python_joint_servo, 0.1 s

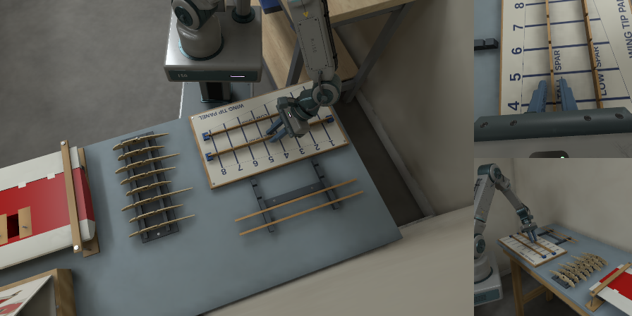R joints -58 36 -13 107 -28 58 -44, 434 246 36, 20 -54 -82, -94 -34 0, 20. Torso joints 487. Base. Camera 838 153 853, -37 -2 -93, -2 100 -1
arm.servo_j([-1.013, 0.633, -0.227, 1.871, -0.491, 1.006, -0.766])
arm.gripper.move(0.020)
torso.move(0.487)
base.move(0.000, 0.000, 0.000)

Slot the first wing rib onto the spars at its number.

arm.servo_j([-1.014, 0.617, -0.227, 1.874, -0.491, 1.018, -0.771])
